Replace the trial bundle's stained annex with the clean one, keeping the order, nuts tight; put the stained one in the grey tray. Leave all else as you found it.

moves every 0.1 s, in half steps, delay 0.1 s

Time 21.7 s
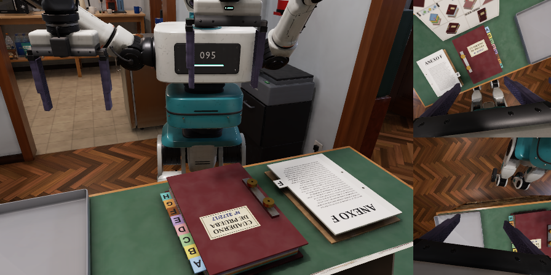C529 R431575409500600500599500514128e385514468 L516557408500600500401500485128e568505460

B500500575
B500500572
B500500567
B500500561
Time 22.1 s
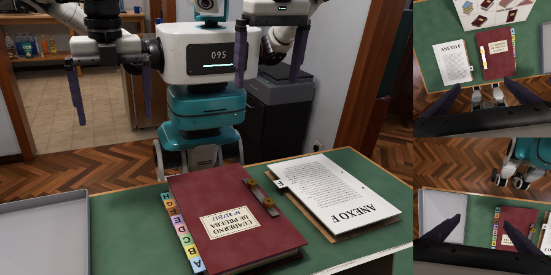C529 R456575397500600500593500536128e398514444 L539557415500600500407500464128e579505477

B500500555
B500500547
B500500539
R497500499 B500500530
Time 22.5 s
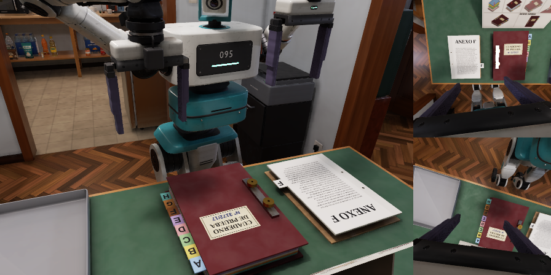C529 R475575392500600500587500549128e410514430 L554557422500600500413500450128e584505490

L497500499 B500500520
B500500510
R498500501 L497500499
hold
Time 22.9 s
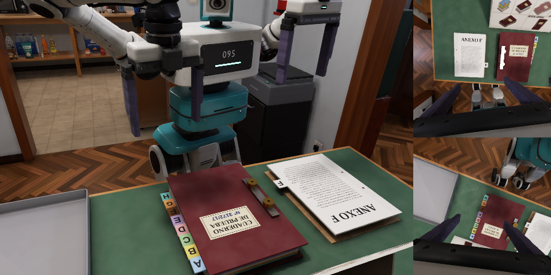C529 R479575391500600500585500553128e413514427 L558557424500600500415500447128e585505493

hold
hold
hold
R500492500500500500460 L504512498495500509460
R500482500500500500460 L509526496489500518460
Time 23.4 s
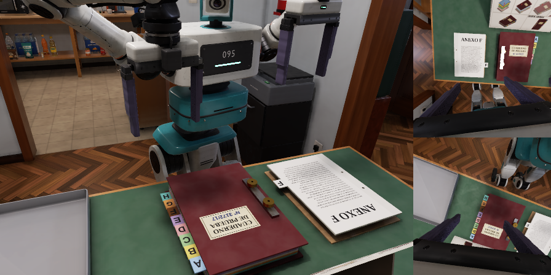C529 R479575391500600500585500552128e413514427 L557558424497600499415497447128e587506494

R503468501500500500460 L516544493481500531460
R501460502 L520558491475500542500
R500466500500500500460 L524566489469500549500e620568566
R500478500500500500460 L526566488468500552460e612586572
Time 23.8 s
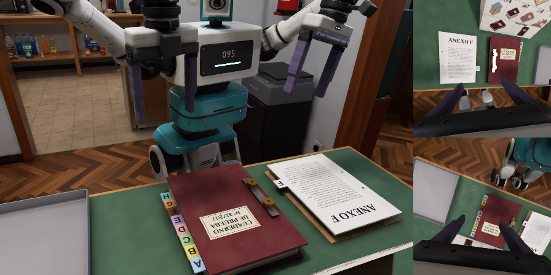C529 R479567391500600500585500552082e414511429 L562570422469593481421464451089e609516505

R500490500500500500460 L525564491468500552475e599604567
L526562490468502552500e583616563
R500500500 L526562490468502552500e565624556
L526562490468500552500e547628551
